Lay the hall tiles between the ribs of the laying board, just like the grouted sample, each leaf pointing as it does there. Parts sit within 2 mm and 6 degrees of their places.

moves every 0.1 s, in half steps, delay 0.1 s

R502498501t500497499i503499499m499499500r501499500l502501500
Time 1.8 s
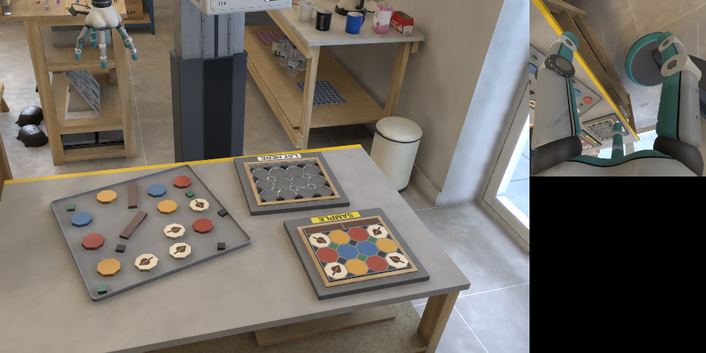C536 R384664634500600500591500541158t500410647i585472647m553573647r447573647l415472647e435522674

Rt500483490i513496493m497495501r503495501l505502501
Rt500477486i514495492m490486505r510486505l517506505
Rt500478485i513496492m490486505r510486505l517505505
Rt500485488i512496492m489486504r511486504l517505504
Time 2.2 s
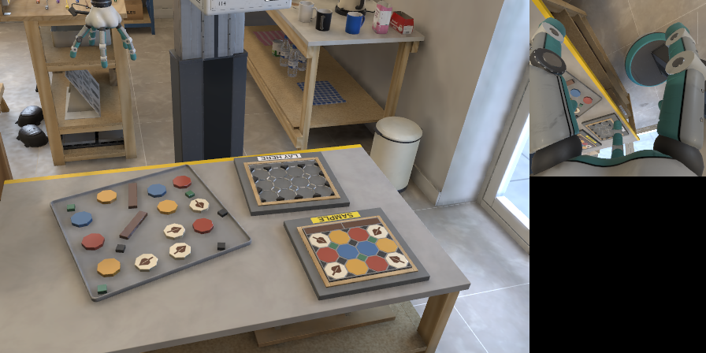C536 R384664634500600500591500541158t500393637i596469641m548565649r452565649l423475649e435522674

Ri512496491m489485503r511485503l517505503
Rt500496496i511497491m489485502r511485502l517506502
Rm489485501r511485501l517506501
Rm489485499r511485499l517506499
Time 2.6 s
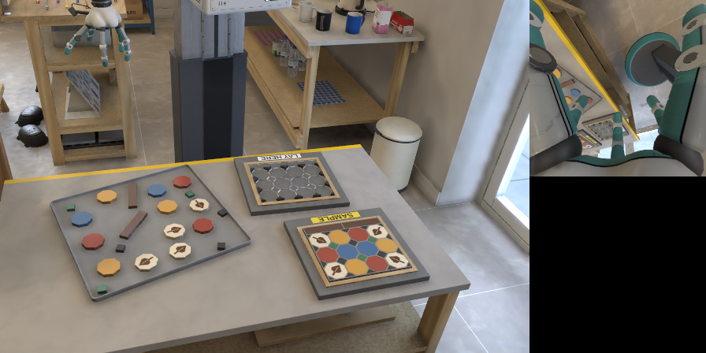C536 R384664634500600500591500541142t500382627i609465632m535548653r465548653l443481653e435522674

Rm490485499r510485499l517506499
Rm490486498r510486498l517505498
Rm490486497r510486497l517505497
Rm490486496r510486496l516505496
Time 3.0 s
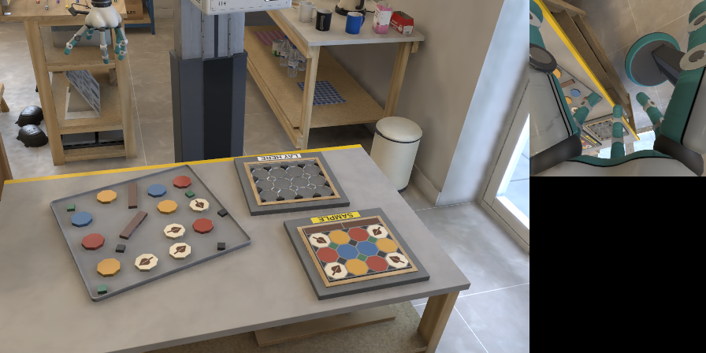C536 R384664634500600500591500541115t500381627i611464630m523531652r477531652l463488652e435522674

Rm490487495r510486495l515505495
Rr510487494
Rm496495498r510487493
Rr509488492
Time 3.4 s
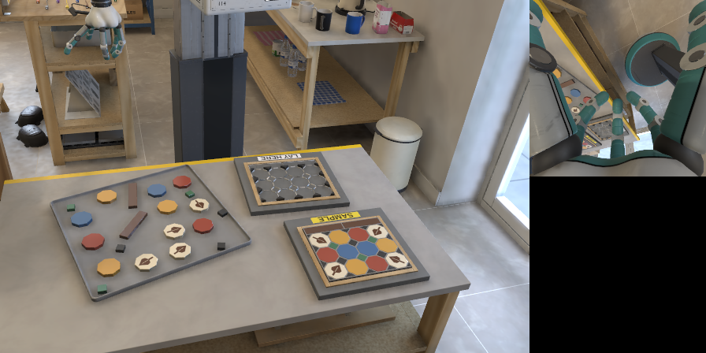C536 R384664634500600500591500541088t500381627i611464630m512517647r490514645l479493647e435522674

R503498503r509488492
Rr508488491
Rr508489490
Rr508489489
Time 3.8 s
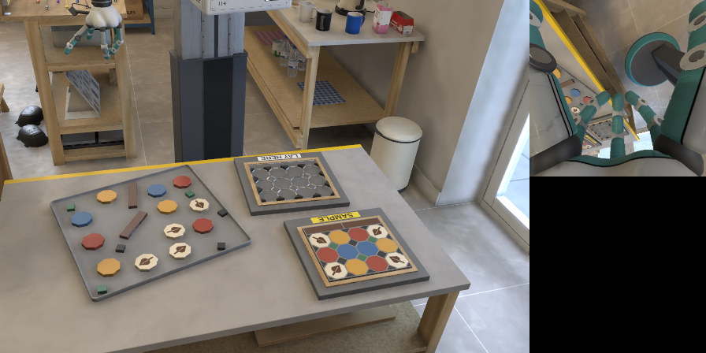C536 R384664634500600500591500541078t500381627i611464630m512517647r499502637l480493647e435522674

R503498497500504500500r507490489
R501496486500516503500r507491488
R500492474502532504500r506491488
R500488459502552504500r506492487
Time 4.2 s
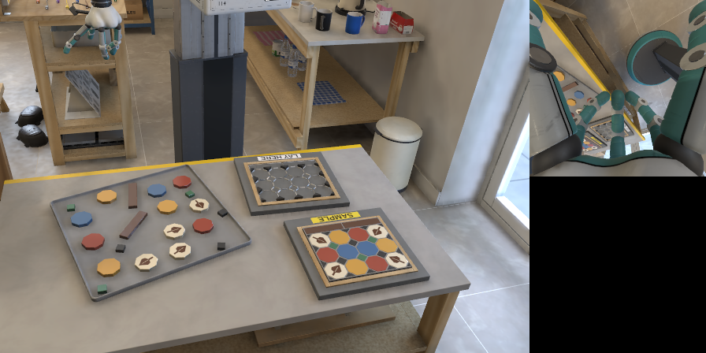C536 R384663631499600500596501529086t500381627i611464630m512517647r508489622l480493647e435522673

R500488449503566505500r505493487
R498486442505572507500r503496490
R498486442505576507500r502498492
R498486442505576507500r501499494
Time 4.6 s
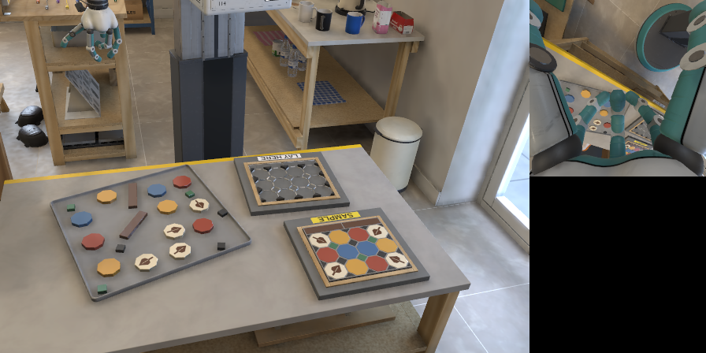C536 R384661619496600505597505476091t500381627i611464630m512517647r513483609l480493647e436525666

R498486442506576505500r500499494
R496486441507576503500r500500494
R495486439507576501500r500500494
R495486439507578501500r500500495
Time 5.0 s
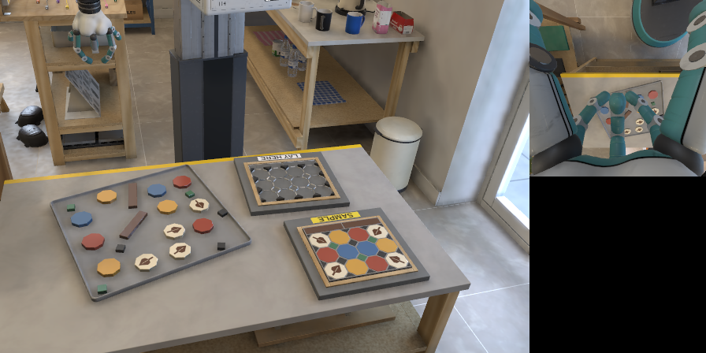C536 R383658607498599512572510432091t500381627i611464630m512517647r513482603l480493647e435529660

R495486439507578501500r500500495
R494486441506578499500r500501495
R492484440507578498500r500501495
R492484440505578497500r499501496
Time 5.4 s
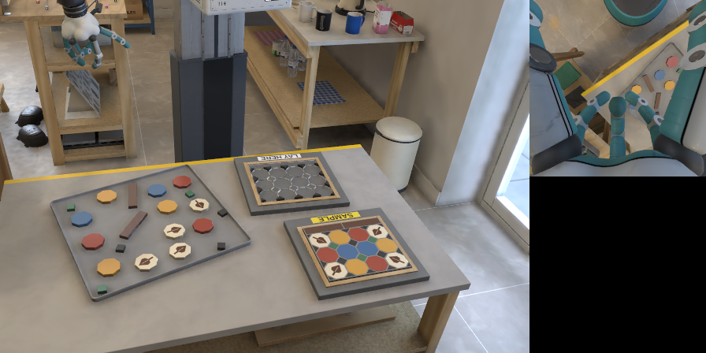C536 R381655592509598517514516402091t500381627i611464630m512517647r513483596l480493647e430541650

R492486440504578495500
R492486440504578495500
R489486440505578494500
R489486440502578494500
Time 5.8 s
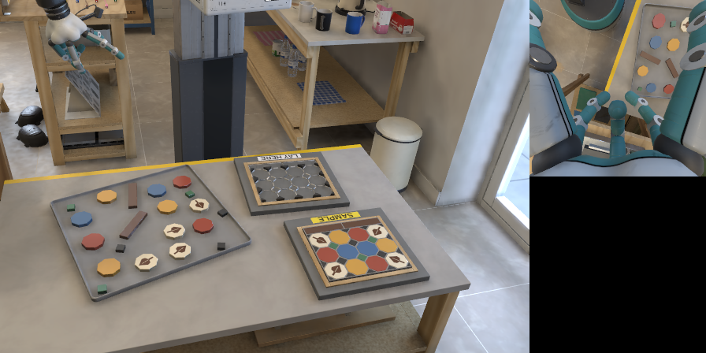C536 R379652577522597512457521412090t500381627i611464630m512517647r512483593l480493647e425552644

R489486440501580493500
R491486438499580492500
R489486440498580493500
R489486440497580495500
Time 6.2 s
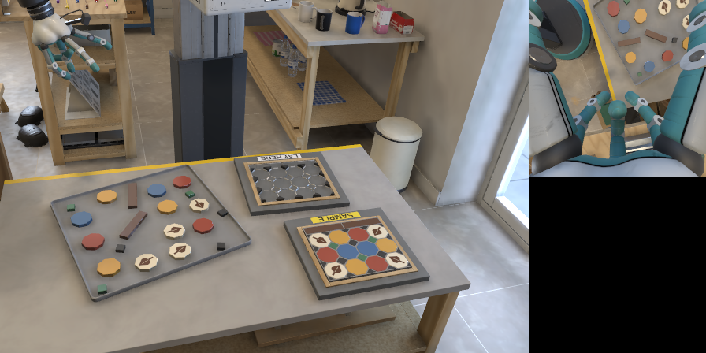C536 R378650564530595499419525447090t500381627i611464630m512517647r512483593l480493647e422560641

R489484440495580493500
R491484438495580493500
R489486440494580495500
R491486441493578497500
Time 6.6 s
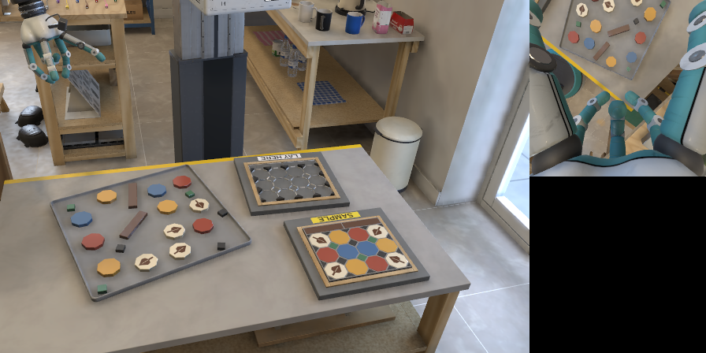C536 R375646548526593476405529510090t500381627i611464630m512517647r512483593l480493647e421563640

R493486445493574497500
R494488454494560498500
R495490465494546501500
R498492480496530502500
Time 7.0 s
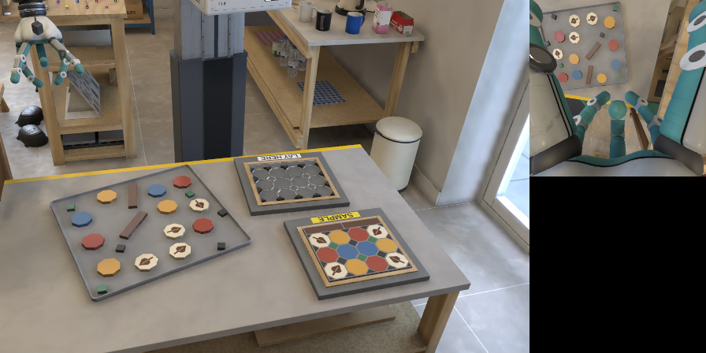C536 R373644537515592464418532548090t500381627i611464630m512517647r512483593l480493647e423562639

R500494490497516500500
hold
hold
hold
hold
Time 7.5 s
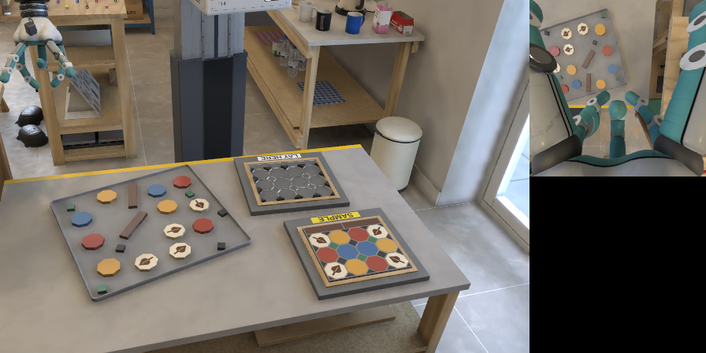C536 R372644534511591461424533556090t500381627i611464630m512517647r512483593l480493647e424561638

hold
hold
R501496506
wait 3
R502498504
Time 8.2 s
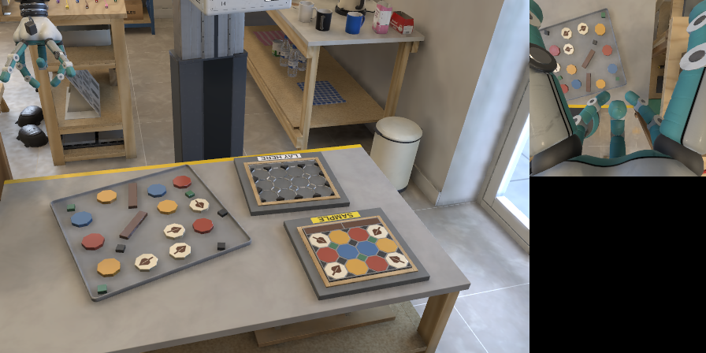C536 R372644535511591461424533556090t500381627i611464630m512517647r512483593l480493647e424560639

R502504504e500506500
R502512504e500516500
R500520503e500524500
R500524503e500530500
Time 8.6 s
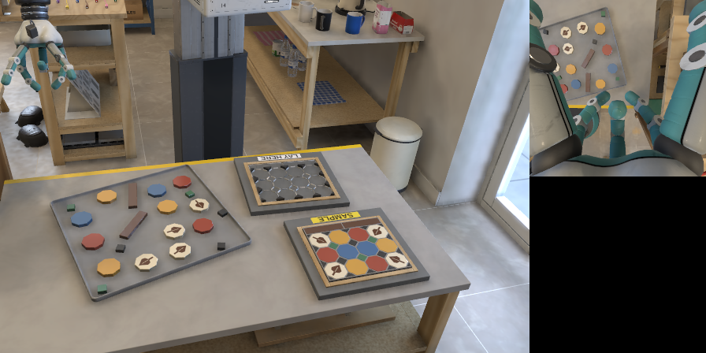C536 R372646535511591461424533556090t500381627i611464630m512517647r512483593l480493647e424562639

R500530503e500536500
R502538504e500540500
R503544503e500542500
R502544501e500542497
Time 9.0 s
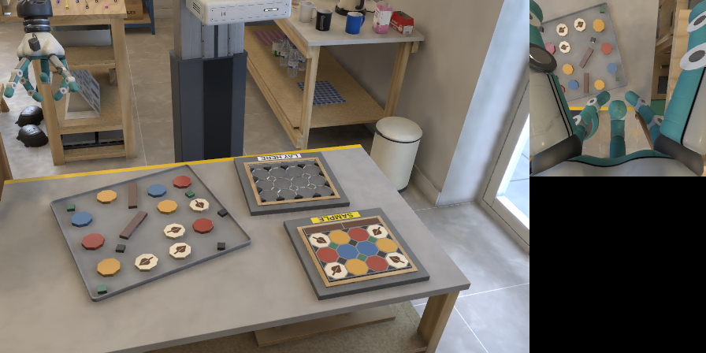C536 R372655535511591461424533556090t500381627i611464630m512517647r512483593l480493647e424569639

R500532503e500536500
R500528503e502534501
R502532504e500536500
R502532504e500536500
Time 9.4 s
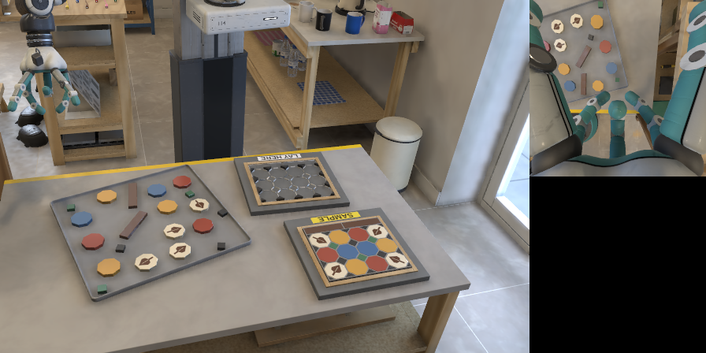C536 R372663535511591461424533556090t500381627i611464630m512517647r512483593l480493647e424577638

R500530503e500536500
R500530503e500536500
R502532504e500536500
R502532504e500538500
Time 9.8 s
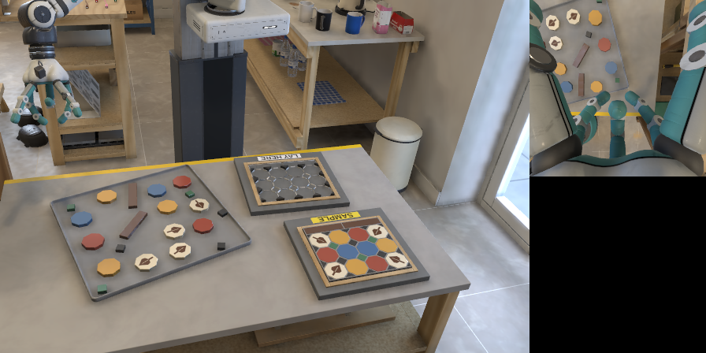C536 R372671535511591461424533556090t500381627i611464630m512517647r512483593l480493647e424585638

R502536501e500540500
R502534501e500538500
R500532503e500536500
R500528503e500534500
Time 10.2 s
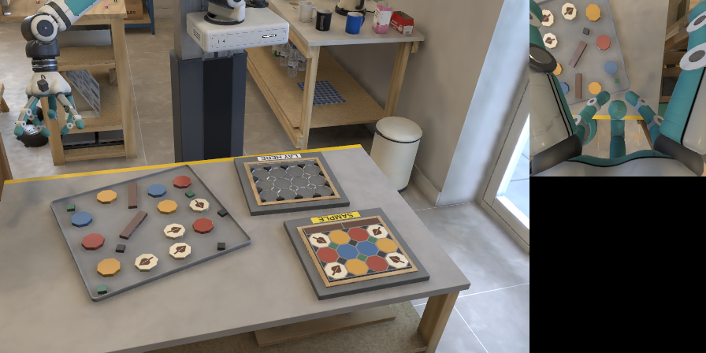C536 R372680535511591461424533556090t500381627i611464630m512517647r512483593l480493647e424595638

R502528504e500534500
R502532504e502536501
R500534503e500540500
R502534501e500540500
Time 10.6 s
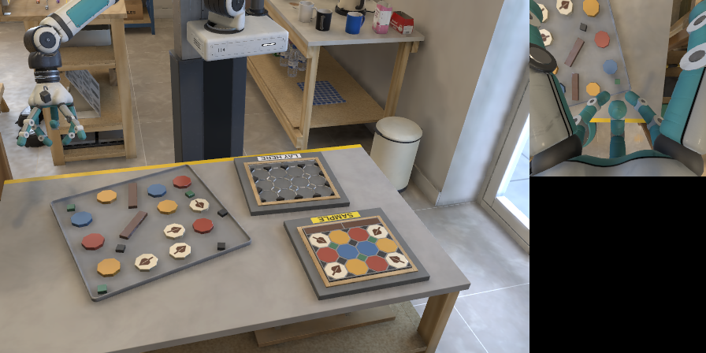C536 R372687535511591461424533556090t500381627i611464630m512517647r512483593l480493647e424601638

R500536503e500540500
R500536503e500538500
R500530503e500536500
R502530501e500536500
